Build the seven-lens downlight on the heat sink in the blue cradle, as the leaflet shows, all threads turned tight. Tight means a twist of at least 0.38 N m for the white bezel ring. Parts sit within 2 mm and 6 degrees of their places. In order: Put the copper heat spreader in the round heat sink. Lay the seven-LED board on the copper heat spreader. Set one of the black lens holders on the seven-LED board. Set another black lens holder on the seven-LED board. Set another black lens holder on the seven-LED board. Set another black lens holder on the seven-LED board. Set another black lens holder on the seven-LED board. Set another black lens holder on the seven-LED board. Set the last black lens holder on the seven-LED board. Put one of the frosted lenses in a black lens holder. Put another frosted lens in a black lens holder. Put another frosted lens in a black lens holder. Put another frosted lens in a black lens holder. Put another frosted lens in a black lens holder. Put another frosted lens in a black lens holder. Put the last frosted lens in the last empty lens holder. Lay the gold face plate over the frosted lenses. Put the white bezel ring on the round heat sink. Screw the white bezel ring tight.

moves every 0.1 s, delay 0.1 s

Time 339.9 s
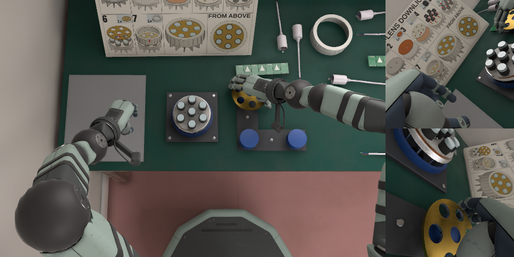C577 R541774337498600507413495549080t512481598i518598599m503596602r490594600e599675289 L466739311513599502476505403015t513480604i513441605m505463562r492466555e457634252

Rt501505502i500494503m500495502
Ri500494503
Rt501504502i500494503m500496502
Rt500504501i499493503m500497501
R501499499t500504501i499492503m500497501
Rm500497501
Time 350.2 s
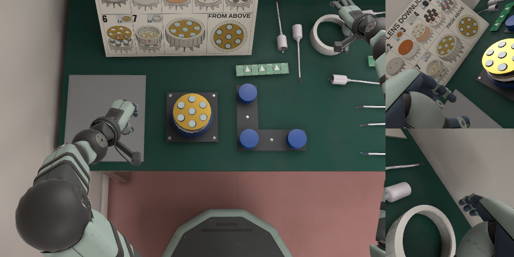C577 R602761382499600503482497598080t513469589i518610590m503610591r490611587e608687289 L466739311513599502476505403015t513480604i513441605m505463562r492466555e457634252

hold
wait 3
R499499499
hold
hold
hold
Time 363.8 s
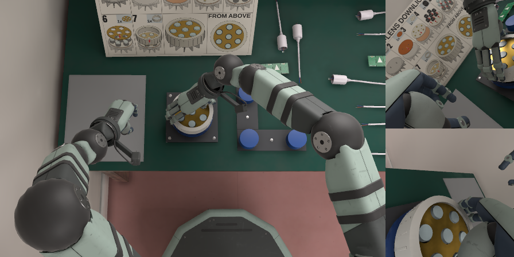C577 R501763322501600500403501476080t512477596i518601597m503601598r489597598e570678288 L465739311513599502475505403015t513480604i513441605m505463562r492466555e457634252

R501499498501550501500t502504502i499491504m500496502
R501499498501550501500
R501499499500550501500
R501500499500550501500
R501500499501551501500e481501494
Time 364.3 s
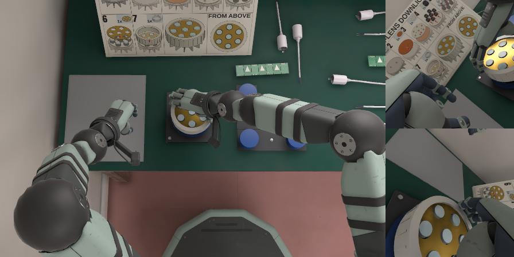C577 R501762322500600499421501562080t514479597i518600597m503600599r489597598e569666284 L465739311513599502476505403015t513480604i513441605m505463562r492466555e457634252

R501499498501551500500t499501501i499492504r501498501e478514498
R501499499501550500500i499494503m500497501e475526500
R501500499501546500500t500501500i500498501m500499500r500499500e472532499
R501500499501542500500t500500499i500500499m500501500r500501499e468536496
R501500498501534500500t498500499i500501499m500501499e474538496
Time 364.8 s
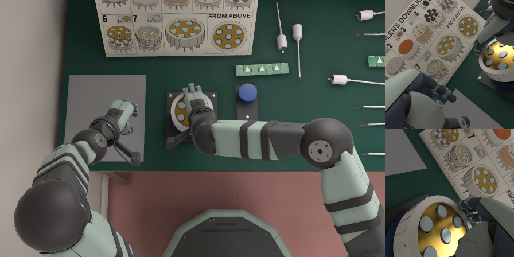C577 R501762322500600500494500600080t514479597i518602596m503601599r489597598e556678283 L465739311513599502476505403015t513480604i513441605m505463562r492466555e457634252

R502500498500519500500t499499499m500501499r500502499
R503501499500498500500t501498499i499501500m500501499e506510505
R502501499500473499500t501496497i499502498m500503497r500503498e531498514
R502501499500456499500t501493495i499505495m500506495r500508495
R502500499500449500500t499494494i500505495m500505496r500508494
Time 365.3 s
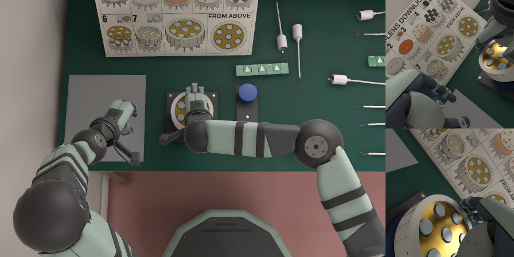C577 R501763322501600500477500597080t514473593i517605593m503605595r489602595e564682287 L466739311513599502475505403015t513480604i513441605m505463562r492466555e457634252

R501499499500449500500t499496496i500503498r500506495
R500499499500448500500t499499499i500500501r500503497
R499499499499448500500t499501502
R500498499499448501500e517505503
R500498499499448501500
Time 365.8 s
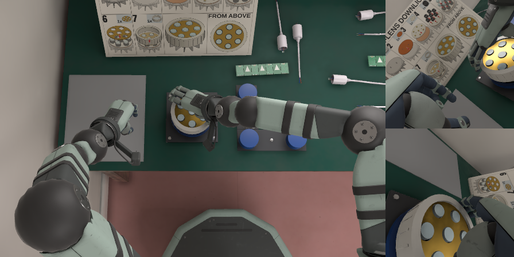C577 R501763321501600500408501540080t513471592i517608592m503608593r489608590e581680291 L465739311513599502476505403015t513480604i513441605m505463562r492466555e457634252

R501499499500448501500
R500499499500448500500
R500499499500449500500
R500499499500453500500
R501499498499462500500
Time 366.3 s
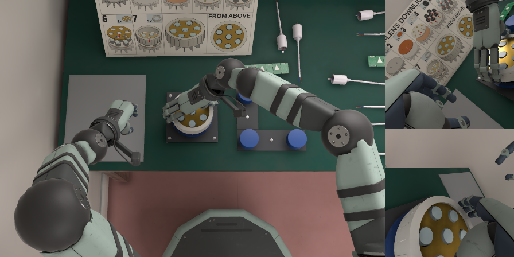C577 R501763322500600501412501452080t513471592i517608592m503608593r489608590e568685289 L465739311513599502476505403015t513480604i513441605m505463562r492466555e457634252

R502499498499469500500
R502499498500473500500t500500499i500496503m500498502r500498502
R501499498500483500500i500493505m500495504r500495504
R501499497500493500500i500490507m500492507r500492506
R502499497500498499500i500494504m500490507r500490507e498510498
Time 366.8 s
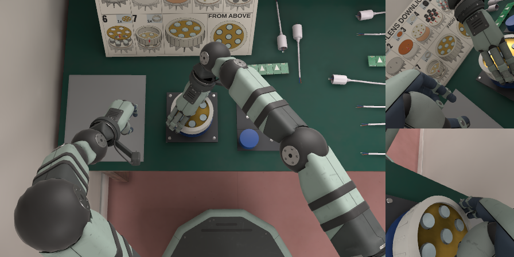C577 R500763322500600500438500422080t513471591i517601597m503603597r489603594e555697284 L465739311513599502476505403015t513480604i513441605m505463562r492466555e457634252

Rt499500500i500499500m500494503r500495503
R503500498i501497501m500499500r500495503
Rt500503503i501495503m500500499r500495503
R502500499500503501500t500505504i500494503m500498500
R502500499500513501500t500504503
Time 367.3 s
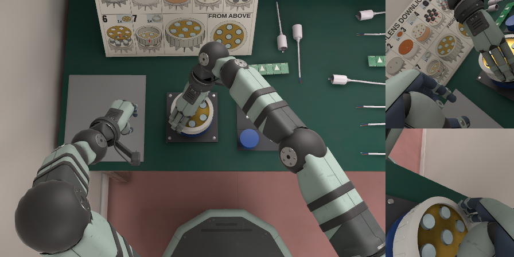C577 R500763322500600500437500422080t513472592i518600598m503598600r490594600e556698285 L465739311513599502476505403015t513480604i513441605m505463562r492466555e457634252

R502500499500523500500r500499500
R502499499500527500500
R502499499500533501500t501503502
R502500499501543501500t502503502
R502500499501549500500e528471502
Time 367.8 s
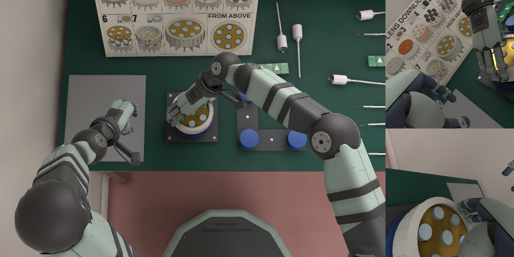C577 R500763322500600500406500466080t512472592i518599598m503598600r489594600e571681289 L465739311513599502476505403015t513480604i513441605m505463562r492466555e457634252

R503499499500551501500
R503500499500552501500m500498501
R503500499500552501500t502503502i499494503m500497501
R503500499500551501500t502504502
R503500498501551500500i498493503
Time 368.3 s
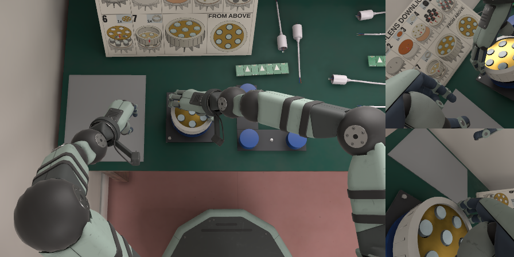C577 R500763322500600499416500554080t513473593i518599598m503598600r489595599e575672288 L465739311513599502476505403015t513480604i513441605m505463562r492466555e457634252

R503500498501551500500i498492503
R502500497501551500500t500503502
R502500497501548501500t500502502i499496502m500498501e461515491
R502500497501542501500t499500500i500501500m500501500r500501500e466524493
R502499497501537500500t500499499e470532494
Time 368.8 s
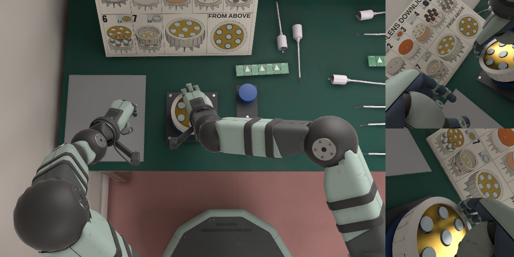C577 R500763322500600499486501599080t513473593i518600598m503598600r489595599e558676283 L465739311513599502475505403015t513480604i513441605m505463562r492466555e457634252

R502500497501527500500i500501500m500501499r500501499e478531496
R503501496501515499500t500499498i499500499r500501499e490523498
R503501497501493499500i499500499m500501498r500501499e511507506
R502500498500469499500t501499499i499501499m500502498r500503498
R502499499500454500500i499500499m500502498
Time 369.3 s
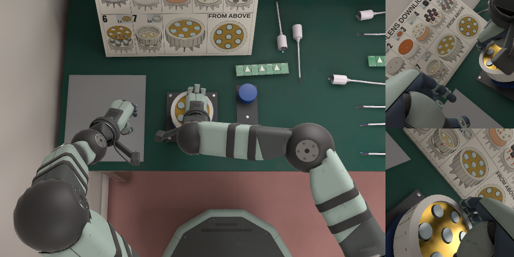C577 R501763322501600500491500600080t514471590i518603596m503601598r489598598e560683285 L465739311513599502475505403015t513480604i513441605m505463562r492466555e457634252

R501499499500449500500i500500499r500501499
R501499499500448500500
R500499498500448500500t499500500
R500499498500449500500
R500499499499449500500i501499501m500499501
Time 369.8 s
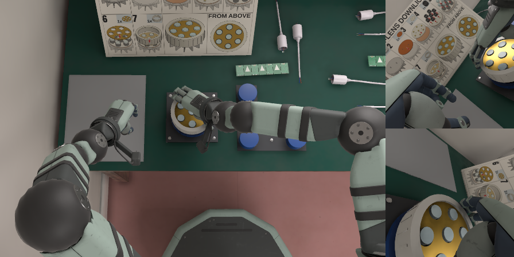C577 R501763321501600500415501553080t514471590i517604594m503603597r489599597e580679290 L465739311513599502476505403015t513480604i513441605m505463562r492466555e457634252

R501499500499448500500
R501499500500449501500i500501500m500501500r500501500
R501499499500449501500t500500501m500501499r500502499
R501499498500449500500t500501501i500502499m500502498
R501499498500455500500i500501499
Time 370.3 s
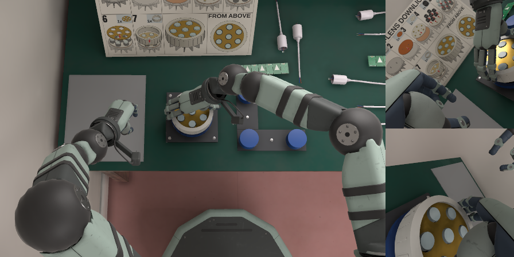C577 R501763322500600501407500464080t513471591i518605594m503603597r489600596e571683289 L465739311513599502476505403015t513480604i513441605m505463562r492466555e457634252

R501499498499464499500i500503498m500504497r500504497
R501499498499470499500i500502498
R501499498500475500500t499501502i500496503m500498502r501497502
R501499498500485500500t499500501i500492506m500493506
R502499497500493500500t499499499i500489507m500490507
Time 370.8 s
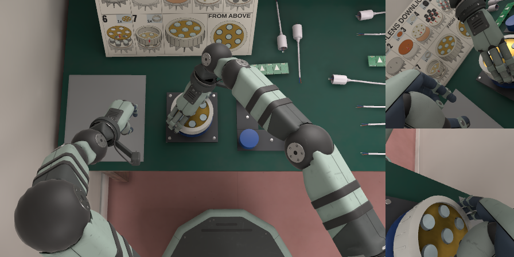C577 R501763322500600500437500423080t513471592i518603596m503603597r490600596e556697285 L465739311513599502476505403015t513480604i513441605m505463562r492466555e457634252

Rt500501501i500499500m500501499r500499501
Rt500505503i500500499m500503497
Ri500500499
Rt500506504i500498501m500499500r500499501
R501500498500504500500e504501503
